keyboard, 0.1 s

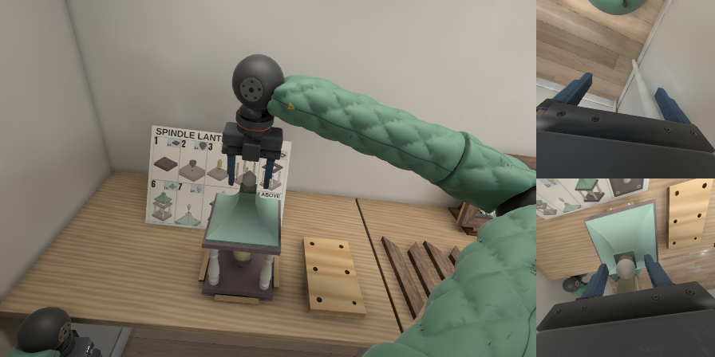R 2 358 472, 0 100 0, 100 0 -3, 63. L -388 850 272, 0 100 0, -99 0 -13, 110. Camera 1528, 7 59 80, 99 -12 0

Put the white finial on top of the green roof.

R> r6
